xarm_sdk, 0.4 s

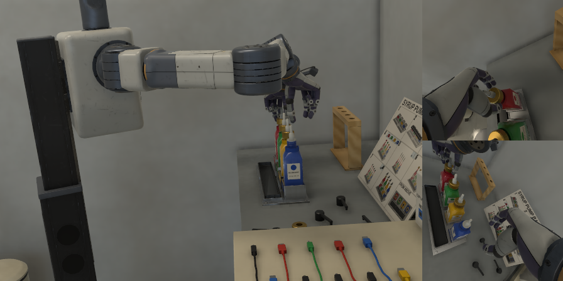R 561 -180 272, 0 0 -100, 94 33 0, 49, tips 15 15 124, 24 79 125, 6 79 125, -10 40 66, -21 39 59. L 671 136 189, 0 0 -100, -10 -100 0, 46, tips 15 -16 124, 24 -77 125, 6 -77 125, -10 -40 66, -21 -39 60. Base. Camera -142 -1372 587, 32 91 -26, 93 -36 -9
right.set_servo_cartesian([560.6, -180.2, 272.4, 179.9, 0.2, 109.4])
right.set_gripper_position(436)
right.move_thumb(14.9, 14.7, 124.4)
right.move_index(23.6, 78.7, 125.4)
right.move_middle(6.1, 79.2, 125.5)
right.move_ring(-9.6, 40.1, 66.0)
right.move_little(-21.3, 39.4, 59.3)
left.set_servo_cartesian([670.9, 136.4, 188.7, -179.9, 0.0, -5.5])
left.set_gripper_position(410)
left.move_thumb(14.9, -16.0, 124.3)
left.move_index(23.6, -77.4, 125.0)
left.move_middle(6.5, -77.2, 125.1)
left.move_ring(-9.9, -40.1, 66.1)
left.move_little(-21.4, -38.7, 59.7)
base.move(0.0, 0.0, 0.0)

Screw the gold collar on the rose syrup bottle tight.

right.set_servo_cartesian([560.4, -180.2, 272.5, 179.9, 0.1, 109.4])
right.set_gripper_position(435)
right.move_thumb(14.9, 14.8, 124.4)
right.move_index(23.6, 78.6, 125.4)
right.move_middle(6.0, 80.0, 125.4)
right.move_ring(-9.7, 40.2, 65.9)
right.move_little(-20.9, 39.4, 58.6)
left.set_servo_cartesian([669.1, 135.9, 187.7, -179.6, 0.2, 7.6])
left.set_gripper_position(407)
left.move_thumb(15.6, -15.5, 124.3)
left.move_index(23.8, -77.8, 125.0)
left.move_middle(6.5, -77.0, 125.0)
left.move_ring(-9.9, -40.1, 65.9)
left.move_little(-21.0, -39.2, 59.3)
